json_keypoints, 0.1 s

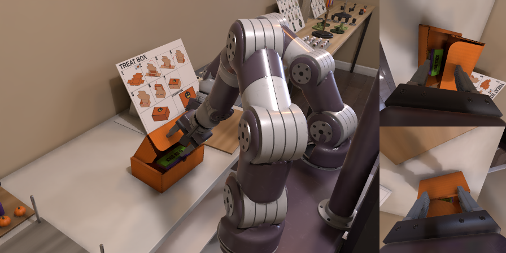R 483 -116 882, -3 48 -88, -100 -2 2, 70. L 415 28 950, 60 4 -80, 80 5 60, 61. Base. Camera -140 624 1526, 55 -64 -53, -74 -67 4
{"right": {"points": [486.5, -173.7, 987.1, 528.3, -115.4, 881.0, 438.6, -117.0, 882.6]}, "left": {"points": [343.6, 23.2, 1046.2, 447.6, 30.1, 974.3, 383.2, 25.7, 926.0]}, "base": [0.0, 0.0, 0.000]}

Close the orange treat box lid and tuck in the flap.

{"right": {"points": [484.0, -170.7, 979.5, 527.2, -113.4, 873.3, 437.2, -115.0, 874.0]}, "left": {"points": [337.0, 22.0, 1026.4, 431.6, 28.5, 942.6, 362.1, 23.9, 902.4]}, "base": [0.1, -0.1, 0.000]}
